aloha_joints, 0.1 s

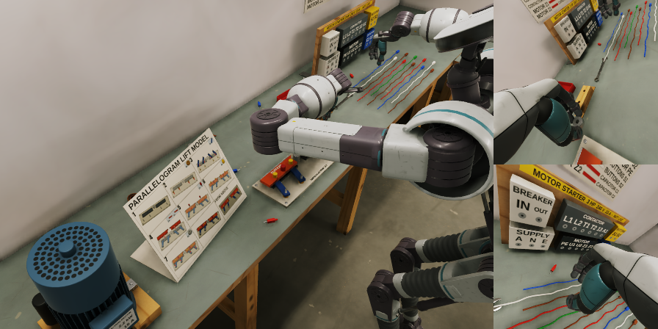R joints 111 88 -93 94 -122 56 -123, 663 -741 154, 0 0 -100, 77 -63 0, 38, tips 21 28 154, 34 87 154, 9 87 154. L joints 106 14 -94 104 45 -64 58, 638 -237 97, 1 2 -100, -75 66 0, 16, tips 19 -38 153, 34 -77 155, 9 -73 154. Torso joints 423. Base. Camera -35 1069 1085, 48 -57 -67, -76 -65 0
[1.849, 0.243, -1.647, 1.817, 0.787, -1.125, 1.007, 0.14, 0.019, -0.038, 0.153, 0.034, -0.077, 0.155, 0.009, -0.073, 0.154, 1.931, 1.543, -1.616, 1.635, -2.125, 0.969, -2.145, 0.32, 0.021, 0.028, 0.154, 0.034, 0.087, 0.154, 0.009, 0.087, 0.154, 0.423, 0.000, 0.000, 0.000]

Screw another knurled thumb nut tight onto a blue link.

[1.875, 0.330, -1.681, 1.928, 0.911, -0.977, 0.747, 0.01, 0.021, -0.049, 0.150, 0.033, -0.069, 0.152, 0.009, -0.071, 0.153, 1.933, 1.544, -1.615, 1.637, -2.125, 0.972, -2.146, 0.32, 0.022, 0.028, 0.154, 0.034, 0.087, 0.154, 0.009, 0.087, 0.155, 0.422, 0.000, 0.000, 0.000]
